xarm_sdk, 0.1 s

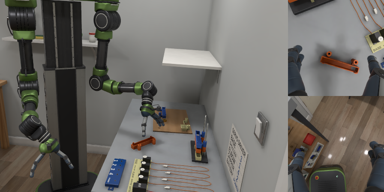R 489 -169 810, 50 0 -87, 0 -100 0, 126, tips 0 -88 137, 12 87 139, -12 87 139. L 424 380 898, 37 19 -91, 47 -88 1, 126, tips 0 88 138, 12 -87 138, -12 -87 139. Base. Camera 1577 -265 1556, -84 42 -33, 43 90 5
right.set_servo_cartesian([488.7, -169.3, 809.7, 179.8, -29.9, 0.2])
right.set_gripper_position(850)
right.move_thumb(0.0, -88.1, 137.5)
right.move_index(11.5, 86.5, 138.7)
right.move_middle(-11.5, 87.1, 138.6)
left.set_servo_cartesian([424.4, 380.4, 898.2, 179.7, -24.3, 28.4])
left.set_gripper_position(850)
left.move_thumb(0.0, 88.2, 137.5)
left.move_index(11.5, -87.1, 138.5)
left.move_middle(-11.5, -86.8, 138.8)
base.move(0.0, 0.0, 0.0)

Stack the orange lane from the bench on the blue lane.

right.set_servo_cartesian([488.7, -169.1, 809.7, 179.7, -29.9, 0.2])
right.move_thumb(0.0, -88.5, 137.2)
right.move_index(11.5, 86.7, 139.0)
right.move_middle(-11.5, 87.6, 137.9)
left.set_servo_cartesian([406.4, 351.0, 877.3, 179.3, -20.0, 23.2])
left.move_index(11.5, -87.6, 138.4)
left.move_middle(-11.5, -86.9, 138.7)
base.move(0.0, -0.1, 0.0)
